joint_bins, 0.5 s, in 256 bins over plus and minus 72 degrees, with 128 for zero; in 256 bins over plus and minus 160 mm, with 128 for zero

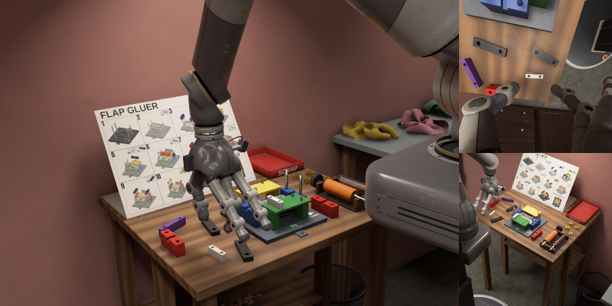R joints -59 46 -45 115 37 50 149, 502 182 97, -3 0 -100, -100 -1 3, 62, tips 0 -44 176, 30 125 157, 0 41 178, -30 125 156. Torso joints 796. Base. Camera -238 735 547, 74 -60 -32, -64 -77 -4

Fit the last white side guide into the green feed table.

135 139 138 125 142 118 122 104 128 128 128 128 128 128 128 128 128 128 128 128 128 128 128 128
